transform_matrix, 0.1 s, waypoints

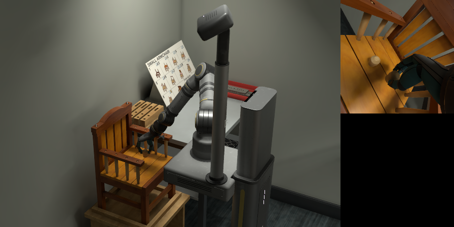R 446 -103 314, 0 0 -100, 94 34 0, 23, tips 13 21 104, 18 57 105, 4 57 105. Base. Camera -811 1866 1782, 43 -77 -47, -87 -49 0
matrix: -0.342 0.940 -0.002 0.446 0.940 0.342 -0.002 -0.103 -0.001 -0.003 -1.000 0.314; gripper: 0.023; thumb: 0.013 0.021 0.104; index: 0.018 0.057 0.105; middle: 0.004 0.057 0.105
base: 0.000 0.000 0.000

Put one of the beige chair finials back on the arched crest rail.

matrix: -0.338 0.941 -0.003 0.468 0.941 0.338 0.000 -0.122 0.001 -0.003 -1.000 0.385; gripper: 0.009; thumb: 0.013 0.029 0.102; index: 0.018 0.050 0.103; middle: 0.004 0.054 0.105
